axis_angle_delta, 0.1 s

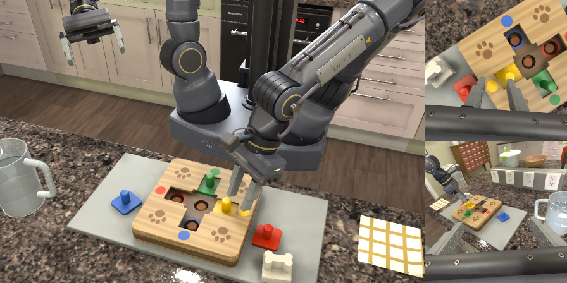R 290 -318 256, 71 62 -34, 63 -77 -10, 110. L 465 98 95, 26 -19 -95, -58 -81 0, 35. Camera 970 233 662, -73 -28 -63, -35 94 -1

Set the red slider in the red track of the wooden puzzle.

right position: 0.0 0.0 0.0; rotation: 0.83 -0.55 -0.08 0.1
left position: 0.5 3.8 -0.5; rotation: 0.00 0.01 1.00 9.0
